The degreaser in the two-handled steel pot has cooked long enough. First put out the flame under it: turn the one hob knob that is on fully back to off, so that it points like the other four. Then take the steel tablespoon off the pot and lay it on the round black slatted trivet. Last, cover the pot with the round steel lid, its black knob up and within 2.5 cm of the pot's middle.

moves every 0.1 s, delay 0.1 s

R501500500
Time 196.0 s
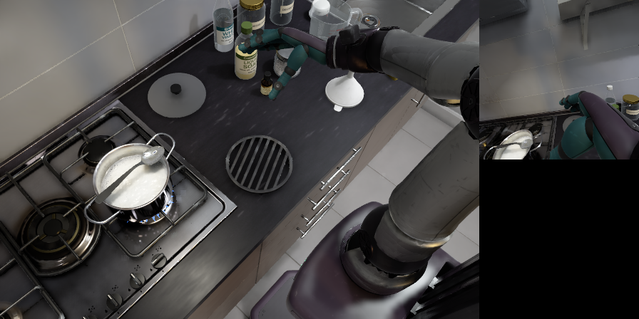C559 R511642389423558473453478586096t515488623i521606624m504606625r487607622l472604602e566569310

Rm500498500
Ri498500500m500481499r500489501l500498501
Ri496500500m500456485r500458494l502476507
Ri495500500m502445462r502437467l506446496
Rm502460457r503450448l507440468
Ri498500500m502483470l505463455
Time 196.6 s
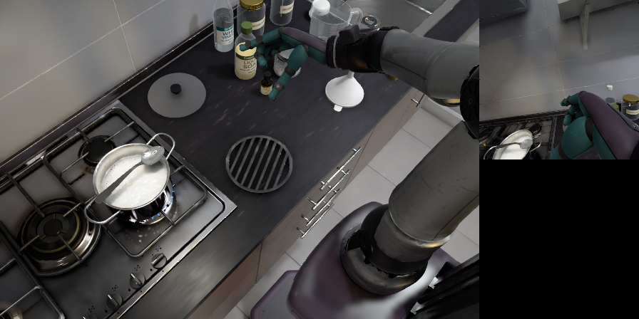C559 R511642389423558473453479586073t515488623i516604624m505547590r489542590l477549597e566569310

Rl501490465
Rm500499494l500500486
Rt500501500i500499500m500500495r500501495l500501494
R498502497499500499500t500512501i500489501
R493507493497499496500t500515501i500487501
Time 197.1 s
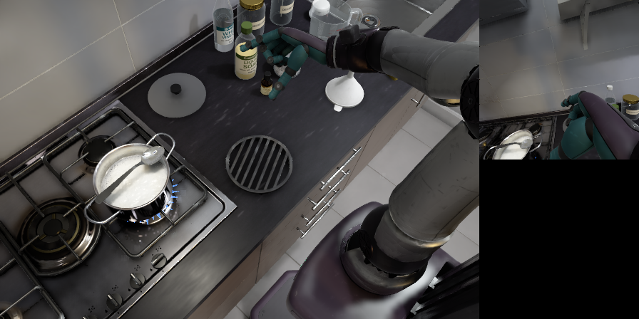C559 R511642389424559473453479586060t515495624i515598625m506543574r490540567l479539560e566569310

R485516485494499491500t500515501i500485501
R476527476491498486500t500513500i500486500
R470535469490498482500t500514500i500487500
R467541463491498479500t500513500i500488500
R467543461493499478500t500501500i500498500
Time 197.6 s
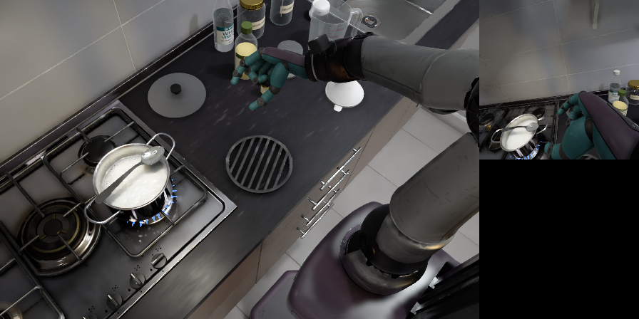C559 R500656378439570462449501586029t515516624i515577625m506543574r490540566l479539560e566569307

R468545459496500477500t501511499i501488499m500500498r500500498l500500499
R470545458500500478500t500502500i500496500m500501500r500500499l501500500
R471545457503499480500t499503500m500500501r500500501
R472546456505498483500t500508499i500491499m500500501r500501500l501500500
R472546456507498486500t501522495i502478494m500500497r500500497l500500498
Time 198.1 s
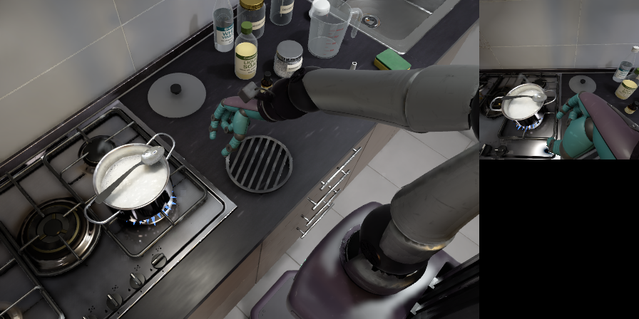C559 R489673362460583461450516585020t515521624i516570625m506543574r490540566l479539560e566569308

R476539463507498490500t500499500i499503500m500500501r499500500l499500500
R483528473506498494500m500500501r500500501l500500501
R490518483504499497500
R494514487503499499500
R495514489503499499500e495502520
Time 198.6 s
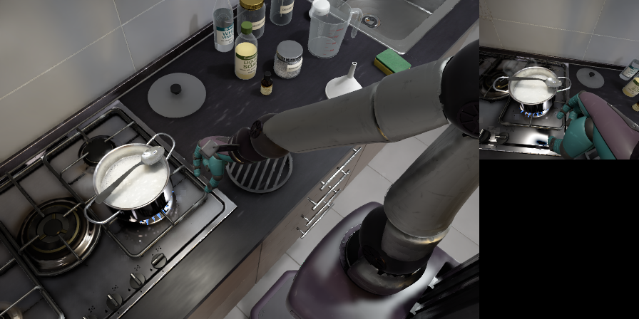C559 R482686351470589467450514585022t515521624i515573625m506543574r490540566l479539560e561569315

R494513489503499499500e500503529
R494512489e501505533
R493512488502499500500
R488521480504498501500
R481532470505497504500
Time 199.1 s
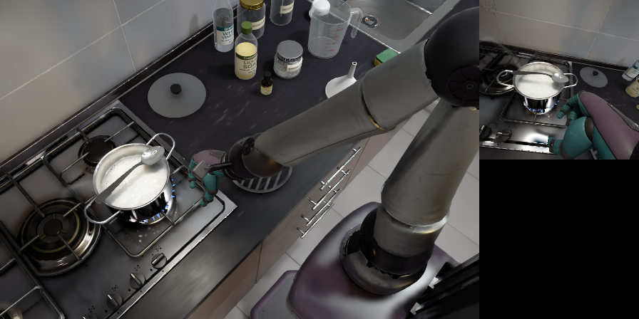C559 R478694345472591471448511585023t515520624i515573625m506543574r490540566l479539560e560572329

R474540462504497508500e452545593
R471543459502497512500e438561591
R473541459498498516500e433574580
R476538459494499518500e437583568
R483529466493500517500e450575551
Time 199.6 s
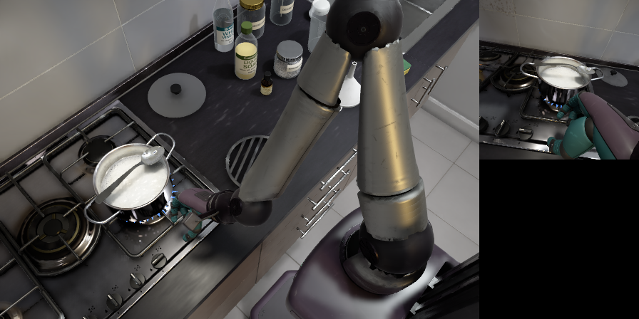C559 R465711328456585469445502583023t515520624i515573625m506543574r490540566l479539560e538596365

R489521474493500514500
R494511484
hold
R500501498
hold
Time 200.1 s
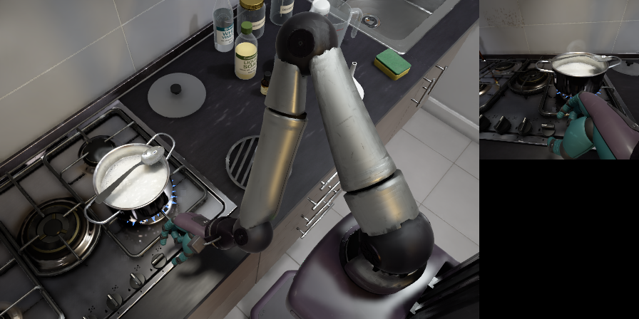C559 R463715323449578466444500583023t515520624i515573625m506543574r490540566l479539560e528612374

hold
hold
hold
R502499500
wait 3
R498503500t500505500i500496500
R494508500500501501500
R488514499t500505500i500496500
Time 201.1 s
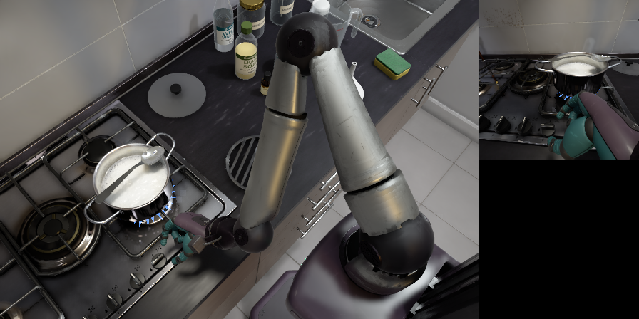C559 R462716323448578466445500583018t515524624i515571625m506543574r490540566l479539560e528613374

R484519498t500504500i500496500
R485519497500501500500t500503500i500496500
R488517497t500503500i500495500
R493513498t500504500i500495500
R497509498t500504500i500495500
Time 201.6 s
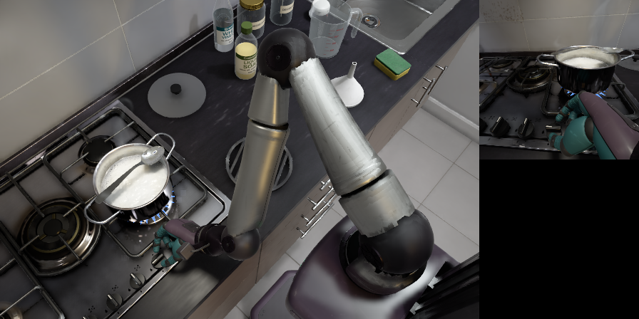C559 R456723322448578466446500584010t515529624i515565625m506543574r490540566l479539560e520621374

R499505499t500504500i500495500
Rt500504500i501495500
Rt500504500i501495500
Rt500504500i501495500
Rt500504500i500496500
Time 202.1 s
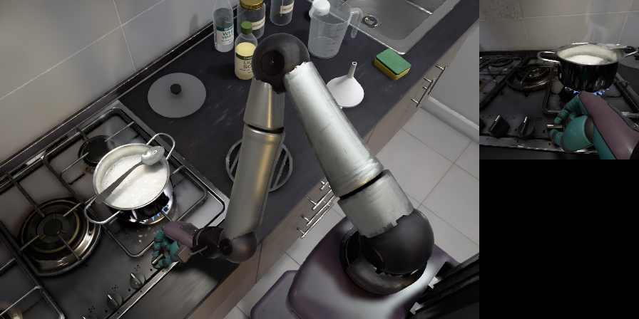C559 R455724322447578466446500584001t515535624i516558626m506543574r490540566l479539560e519623374

Rt499500500i500498500
Rt501515494i502483493m500500499r500500499l500500499
Rt504530485i506469483m500500497r500500497l500500497
R502500499500503500500t506539477i509461474
R502499499500506500500t506538478m500500497r500500497l501500497
R502499498500512500500m500500497r500500497l501501498
R502499498500517500500m500500497l501501498
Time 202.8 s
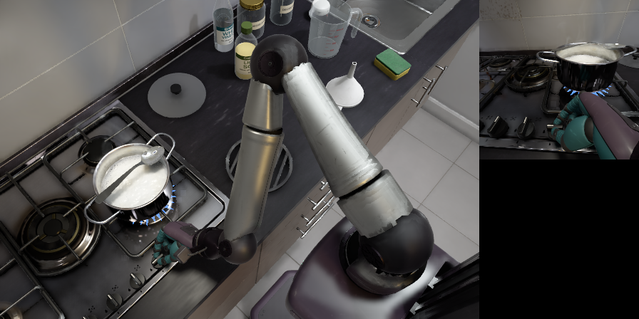C559 R455724322446578468449500586000t514538623i516556625m506544571r490540562l479539556e517624373

R502499497500523500500i509461475m500500497r500500497l500500498
R502499497500527500500e471523484
R502499497500529500500t507537479m500500497r500500497l500500498
R502499497500530500500
R502499497500531500500m500500497r499501498l500501498
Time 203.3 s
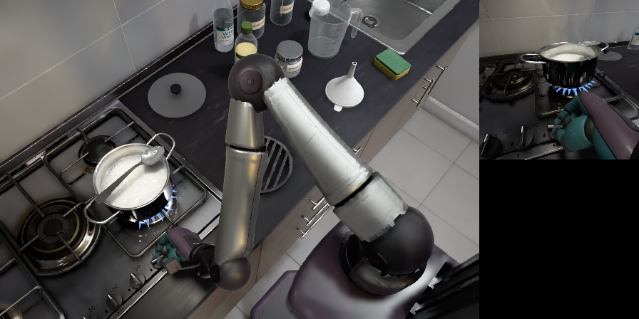C559 R455724322439578488481500598000t514538623i516556625m506544566r491540558l479540553e505632367

R502500497500531500500
R502500497500531500500e474514472
R502500497501530500500t508537479m500501498r500501499l500501499e474501464
R501499497501530500500e476490460
R501499497500530500500e480486459
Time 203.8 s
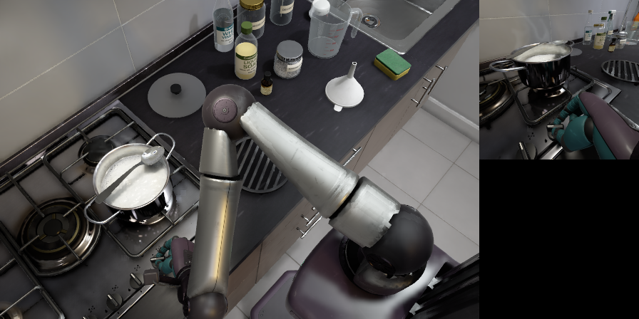C559 R455724321440578518529500596000t514538623i516556625m506545563r490542556l478542551e494636355

R500499497500531500500r500502499e483485461
R500499498500531500500e486485462
R500499498500531500500e488486463
R500499498500530500500e490488464
R499499499500530500500e492488466
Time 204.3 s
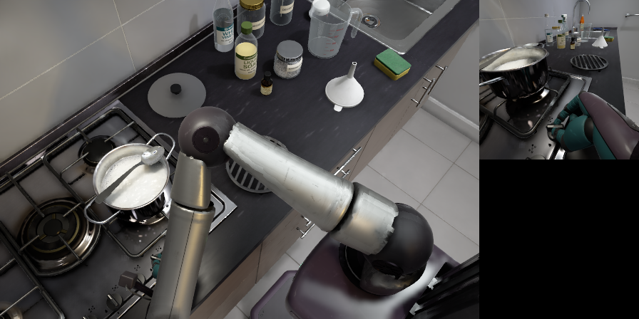C559 R455724321454578542567500574000t514538623i516556625m506545563r490543556l478542551e488630339

R499499499499530500500
R499499499499528500500e494502483
R499499500499525500500e495504487
R500499500500519500500
R501499501500513500500e497500489
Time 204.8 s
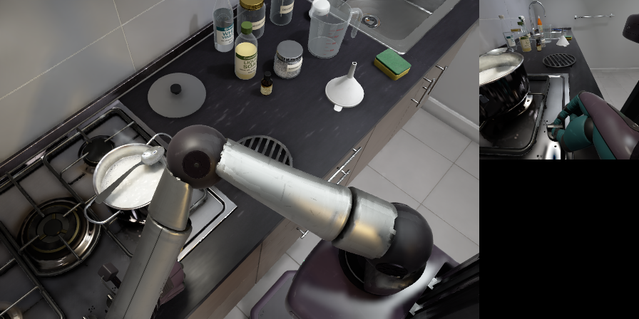C559 R455724320471578555589500546000t514538623i516556625m506545563r490543556l478542551e486630331

R501500501500507500500
Rt510537479
hold
hold
R502499502t507529486i506469483
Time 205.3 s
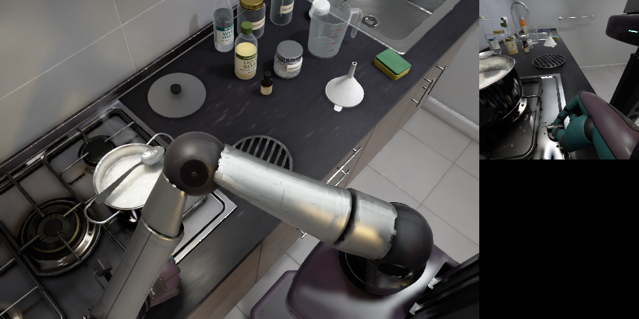C559 R455724320476578557592500538000t513538623i517556625m506545563r490543556l478542551e485630329

R502498502t503510497i502489496
R503494501t500499500i500501500
R503488501500499500500t500497500i499503500
R503477501500496500500t500496500i499505500
R503467502500491500500t502485500i499517500m500499505r500498504l500498504
R504459504500483500500i499515500m500499504l500499503
R505453507500474501500t502490501i499510500m500499507r500498507l501498506
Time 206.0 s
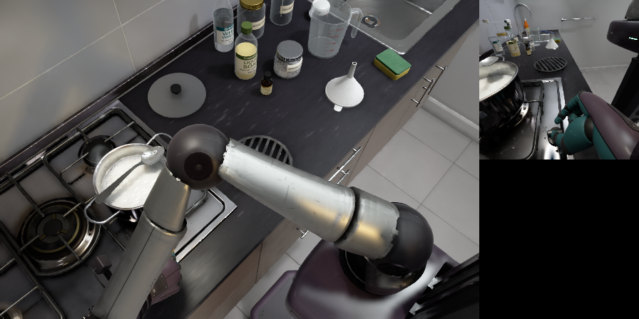C559 R455715321471579555589500546019t514523624i515571626m506544566r490541559l478540554e489621331

R506452510500468501500m500500506r500500504
R506454512501465501500t501500500m500500506r500500502l500500503
R505458514501464500500m500500502r500500502l500500502
R504460515501464500500m500500502l500500502
R503464520501464500500r500500502
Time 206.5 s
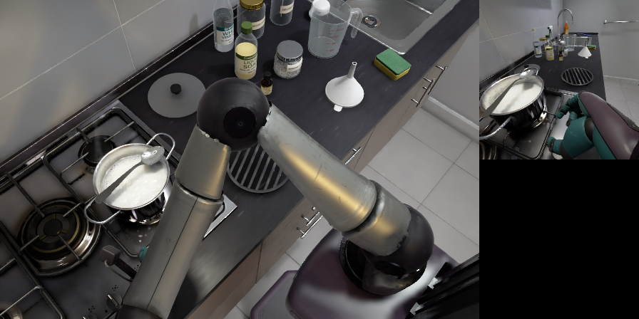C559 R456698324450578537561501579023t515521624i515574626m506543573r490541564l478539558e505599336

R501468525500464501500r500500502
R499473530500464501500e568462523
R498478535500464500500r500499501
R496482539501464500500
R494486543501464501500
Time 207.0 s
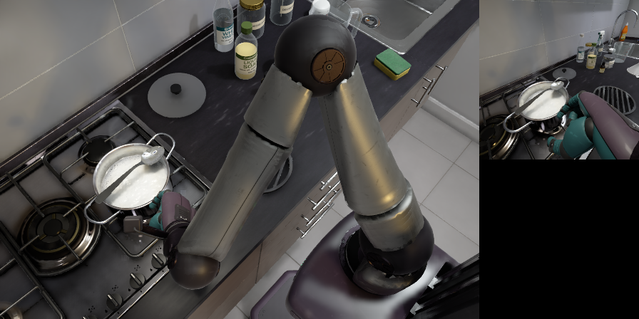C559 R455686336437578504508501600023t515521624i515574626m506543574r490540566l478539559e533583345

R493490547500464501500
R492494551500463500500
R491496555500463500500e548509535
R490499558500464501500e541521546
R489500558500465501500e534530552
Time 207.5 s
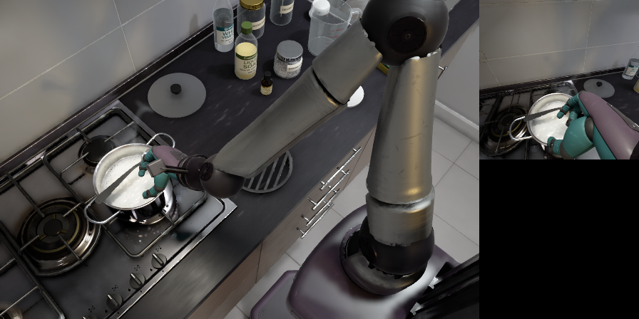C559 R451683355444578472456500590023t515521624i515574626m506543574r490540566l478539559e556582354

R490501556500467501500
R492501546500474501500
R495501535500481501500
R497500520
hold
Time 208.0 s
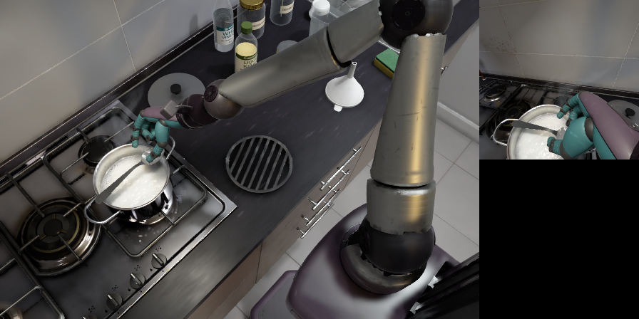C559 R448684373457578454427500568023t515521624i515574626m506543574r490540566l478539559e562593369

R499499502499499500500
hold
hold
hold
R499504496t500504500i500493499
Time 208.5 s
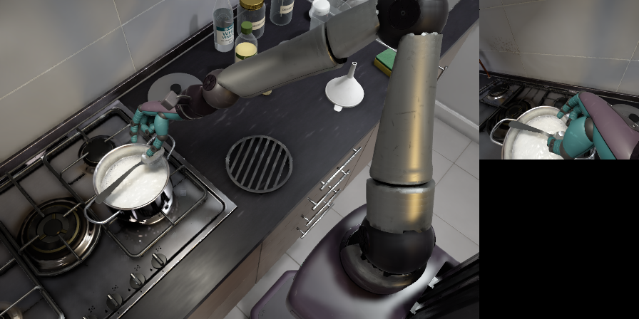C559 R448684373458577453426501568023t515521624i515574626m506543574r490540566l478539559e562593369

R496509493500501501500
R492517488500502501500t500504500i500494500
R489522485t500503500i500496500
R488523485500502501500t500503500i500496500
R490521487t500503500i500495500
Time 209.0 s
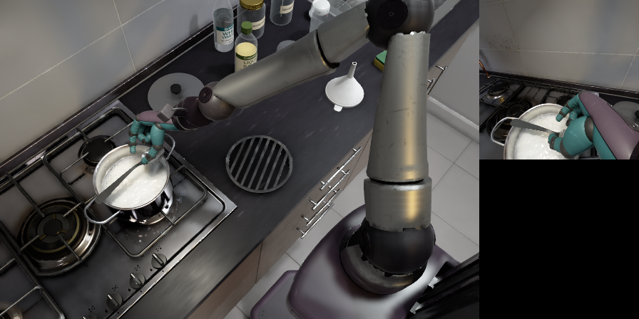C559 R444690369456577454428500569013t515526624i515565625m506543574r490540566l478539559e558599374

R493516491t500504500
R496511493501501500500t500504500i501495500
R498506496t500504500i501495500
Rt500504500i501495500
Rt500504500i500496500
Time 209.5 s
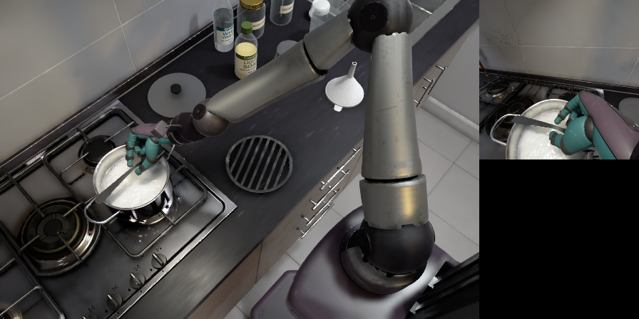C559 R442695366455577455429499570003t515532624i516557626m506544574r490540566l478539559e555603377

Rt500504500
Rt500504500
Rt499504500
Rt500503499i501496499
Rt500506498i501491497m500500498r500501498l501500498
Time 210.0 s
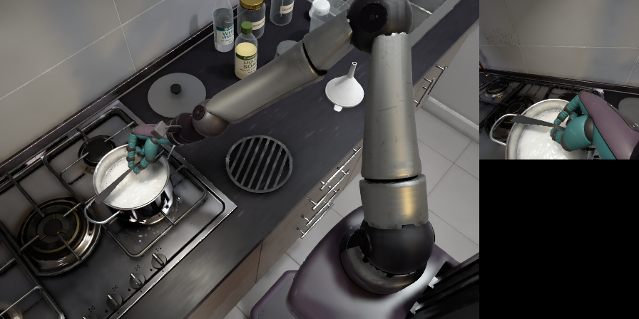C559 R442695366455577455429499570000t515537624i516556626m506544574r490540566l478539559e555603377

R501497500t501508497i502489496m500500497r500500497
R501494500i501491497m500500497r500500497l501500497
R502489500t501509497m500500497r500500497
R503484500m500500497r500500497l500500498
R506478500t501506498i501494498m500500497r500500497l500500498
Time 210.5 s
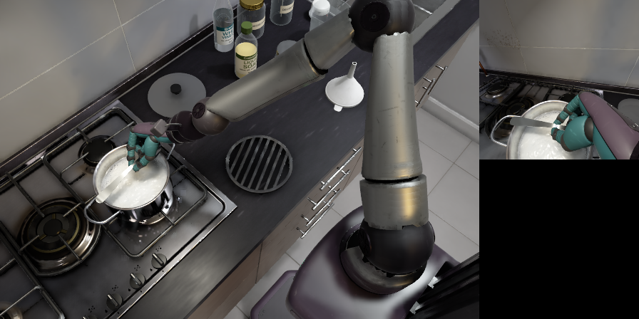C559 R442693367455577455429499570000t515538623i517553625m506544569r490540562l479539556e556600375

R508475500m500500497r500500497l500500498
R508477500m500500497r500500497l500501498
R506482500m500500497l500501498
R504489500
Rm500501498r499501499l500501498
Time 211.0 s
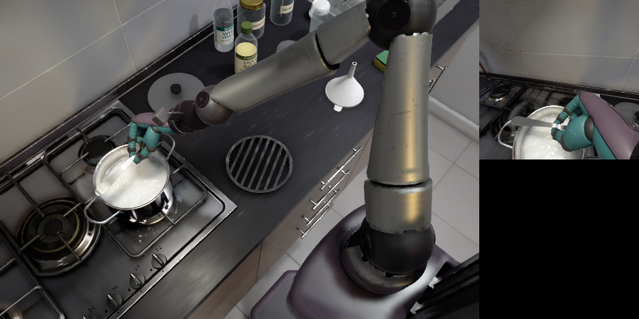C559 R444684367455577455429499570000t515538623i517552625m507544565r491540558l479540552e559593368

hold
hold
Rt502506498m500500499r500501499l500501499
hold
R501499499
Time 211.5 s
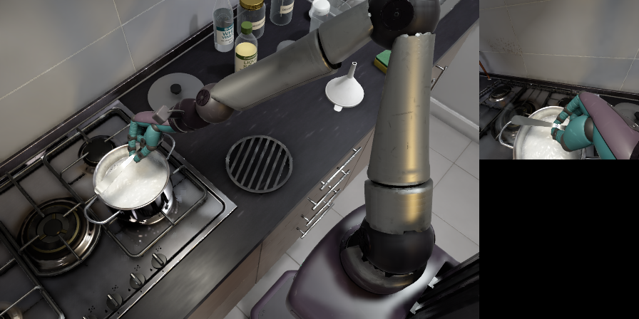C559 R444684367455577455429499570000t516538623i517552625m507545563r490541556l478542551e559593368

Rr500502499
hold
hold
R507499501500502500500
R516498503500504500500
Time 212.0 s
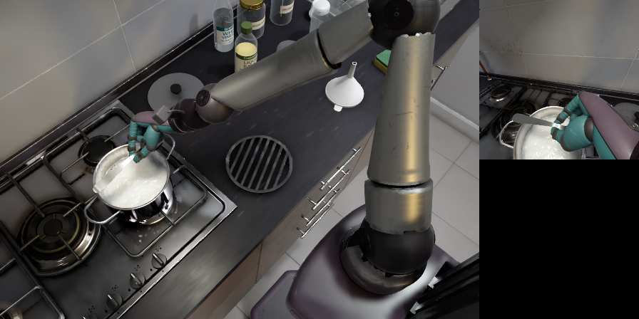C559 R445684367455577455429500571000t516539623i517552625m507545563r490543556l478542551e559593368

R531498507500509500500
R544498510500512500500
R558499514500517499500
R567501516500519499500
R573504517500521499500i501493497
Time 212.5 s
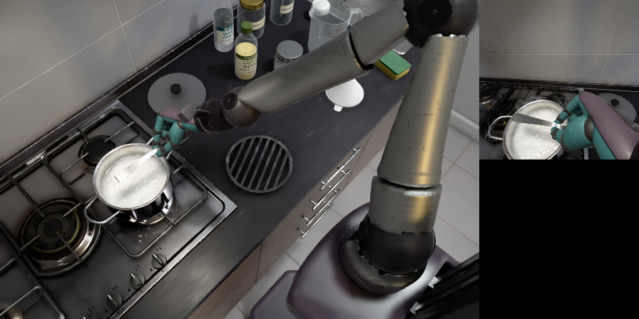C559 R463684372448578464443500582000t516539623i517552625m507545563r490543556l478542551e574589364

R574507517500521499500t500507498i501492497
R572511516500521499500t501507498
R568516515500520499500t500506498e548506486
R563522514500519499500e545514495
R558527513500517499500t499497501i499504501m500499511r500497510l501497509e542522503
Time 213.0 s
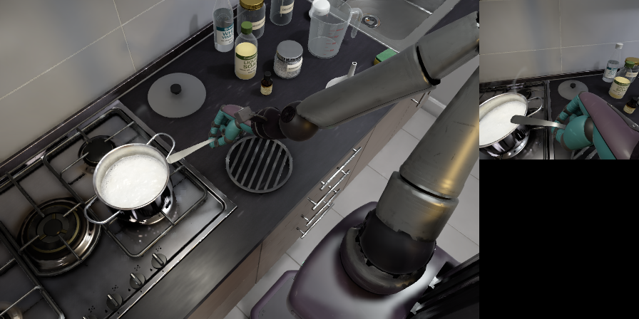C559 R494690379440578483473500596000t515540623i517550624m507545563r490543556l478542551e596589356

R553534512500516499500t500501500i500499500m500499510r500497509l501497508e539531513
R548540511500515499500t501505499i501495498m500500504r500499504l501499504e537540520
R544545510500514499500t501507498i501492497m500500497r500500497l501500498
R541547509500513499500t501507498r500500497
R536544508500511499500t501505498i501495498m500500497r500500497l500500498
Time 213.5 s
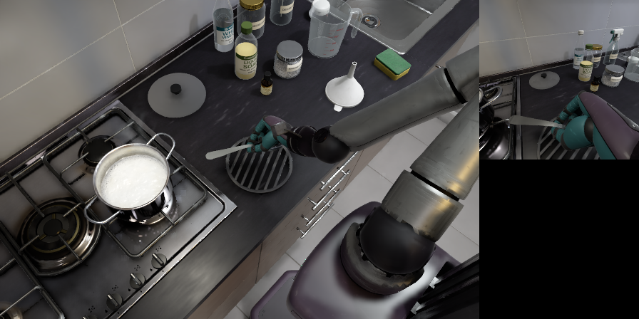C559 R512705384439579494491500600000t515540623i517550624m507543569r490540561l479539556e612606364

R529541505500508499500m500500497r500500497l500500498
R521536504500505499500i501496499m500500497l500501498
R514532502i501495498m500500497r500501498l500501498
R508525502i500495498r500501498l500501498e511532508
R504517500t500504499m500501498
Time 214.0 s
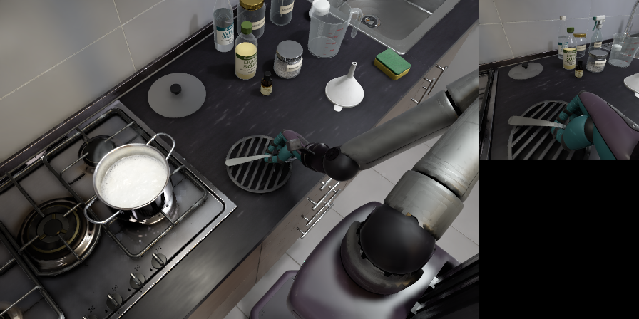C559 R521720386439579499499501600000t515540623i517550624m507544564r490541558l479540552e621624368

R501510499r499501499l500501499
R500506499m500501499
Rt500502500i500499500r500501500
Rt500501500i500500501m500500502r500500501l500500501
Ri500499500m500499503r500500502l501499502
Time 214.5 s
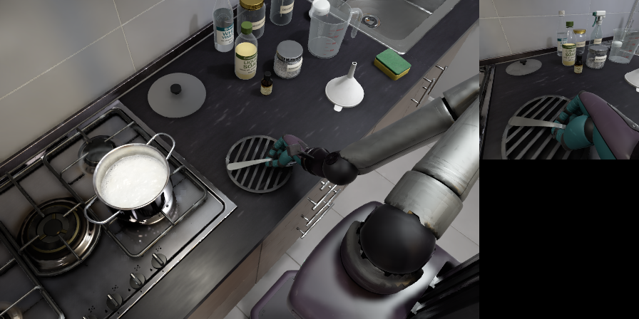C559 R521723386439579499499501600000t515539624i517551625m507545563r490542557l478541552e622628370

Rt501502499i501497499m500499504r500500503l501499502
Rt501503500r500500502l501499502
hold
Rt500502500i500499500m500500501r500499501l500500501
Rm500500502r500499502l500500502
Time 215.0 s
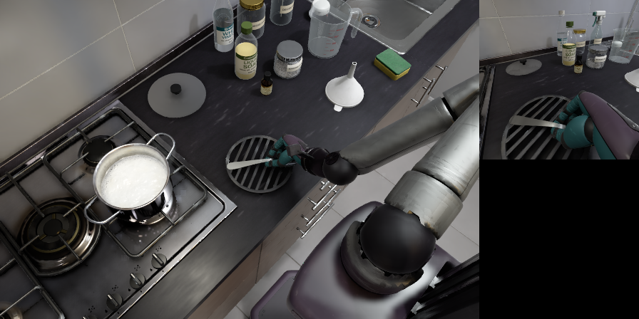C559 R521723386439579499499501600000t515539624i517552625m507544568r490541560l479540554e622628370

Rt500501500m500500503
R499500499r500500502
Rm500500502r500500502l500500501
Rl500499501
Ri500499500m500500501l500499501
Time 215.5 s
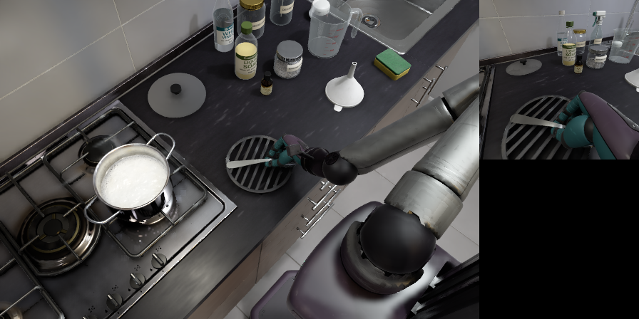C559 R521723386439579499499501600000t515539625i517552626m507544571r490541563l478539557e622628370

Rm500500501r500500501l501500501
hold
Rt500500499
Rt499500500i500499500m500500499r500500499l499500500
R500497499t500498500i500502500
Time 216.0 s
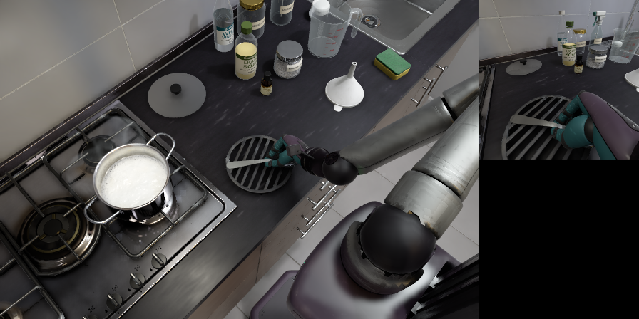C559 R521723386439579499499501600000t515539624i517553626m507544572r490541564l479540558e622628370

R500493499t500496500i500505500
R497485501t500490500i498515501m500500501r500500501
R493476506500501500500t501477499i498530499m500500502r500500502l501500501
R482472515501502501500t501472499i499530498m500500503
R469474527501503501500t500482500i500519498r500500502l501500501
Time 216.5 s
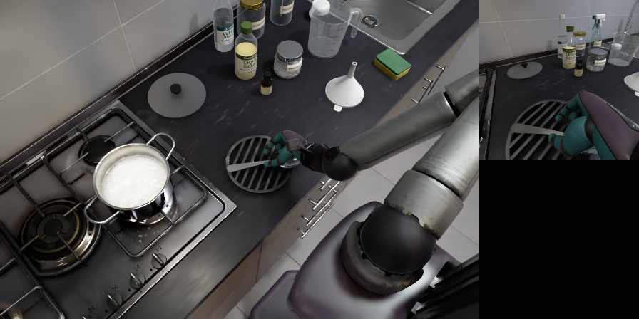C559 R518716389439579500500500600035t516512624i515582625m507544573r490541565l479539558e618620369

R456478537501504502500l500500501e458481519
R449480543500504502500e453486522
R447483545500504503500i500499500e453492522
R448485547500504503500e453494520
R449490548501505503500e454501521
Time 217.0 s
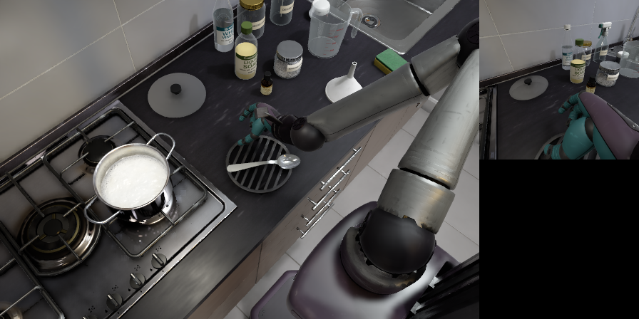C559 R499709406436577503505500600040t515509625i515584625m507544574r490541566l478539559e600614377

R451493548501505502500e456507520
R453498548501505502500e458512520
R456501547501504502500
R458505547501504503500
R461507547501504502500
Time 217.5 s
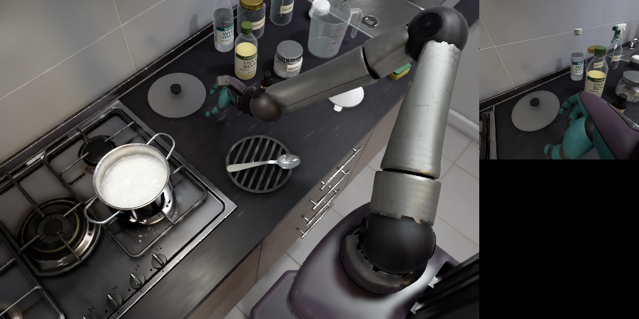C559 R480708427434575508511500599040t515509625i515584625m507544574r490541566l478539559e582618386

R462510546501504502500e463524516
R464511544501504502500
R469511538500504502500
R477509529
R486506519501502501500
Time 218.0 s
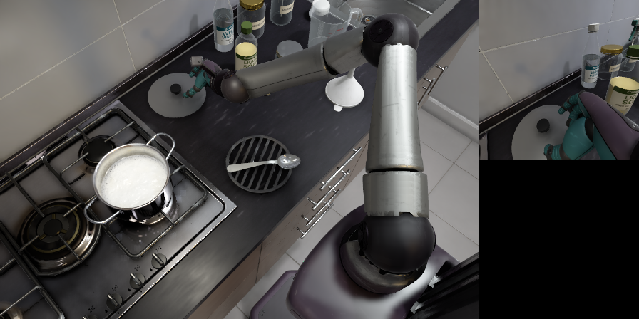C559 R465713446433573511516500599040t515509625i515584625m507544574r490541566l478539559e568627391

hold
hold
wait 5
R501499499
hold
hold
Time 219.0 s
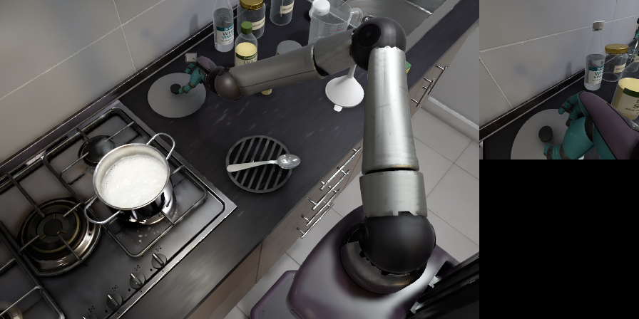C559 R464714448433573512517499598040t515509625i515584625m507544574r490541566l478539559e566629392

R497503499t500504500i500494500
R492509500499500500500
R486516500t500504500i500495500
R482521501t500503500i500495500
R483522501t500503500i500495500
R485519501t500504500e485522504
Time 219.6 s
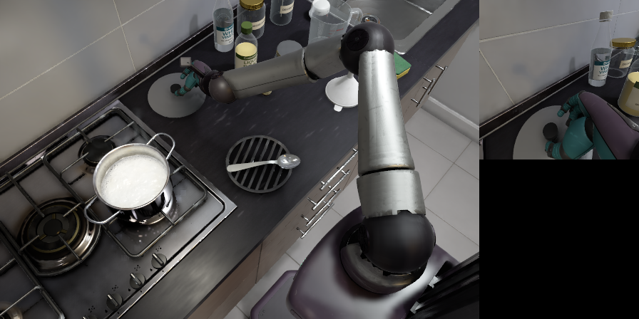C559 R458721448433573511517500599029t515515625i515575625m507544574r490541566l478539559e560634393

R490514501t500504500i500496500e490518503
R494510500t500504500i500496500
Rt500505500i500496500
Rt500505500i500496500
Rt500505500i500496500
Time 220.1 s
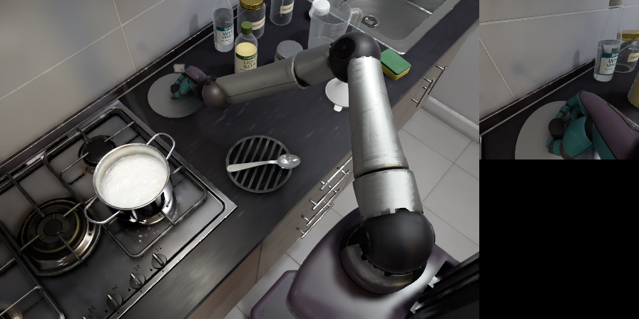C559 R455725449433573512517500599020t515522625i515569625m507544574r490541566l478539559e558639394

Rt500505500i500496500
Rt500505500i500496500
Rt500500499i500496500
Rt500502500i499500500
Rt500507499i500495499m500500499r500500499
Rt501514497i501490497m500500497r500500497l501500497
Rt501516496i502485496
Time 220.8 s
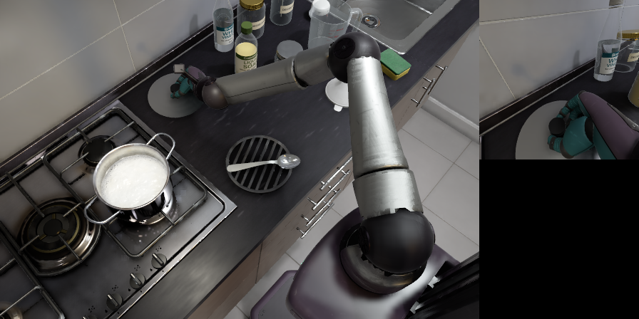C559 R455725449433573512517500599014t515525625i515566625m507544573r490541565l478539559e558639394

R501497499i503485495m500500497r500500497
R501493499t501515496i502485495m500500497r500500497l501501498
R501487499m500500497l501501498
R500482498i502486496m500500497r500500497l500500498
R501476498t502516496m500500497l500500498
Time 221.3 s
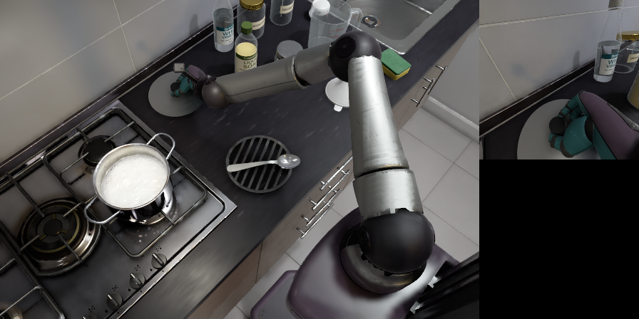C559 R456722449433573512517500598011t514527624i515563624m507544568r490541560l479540555e558637393

R501471497m500500497r500500497l500500498
R501473497m500500497l500501498
R501479497m500500497r500501498l500501498
R501487498t503516496m500501498
hold
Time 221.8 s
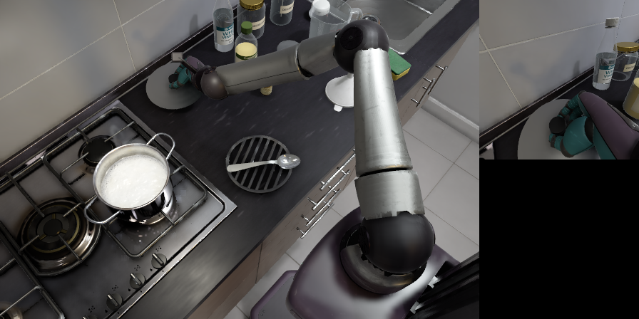C559 R456713448433573512517500598011t514528624i515563625m507544564r491541557l479541552e558629391

Rr499501499l500501499
hold
hold
R500493496
R499486492500499500500e502492497
R498472484500498500500e504480493
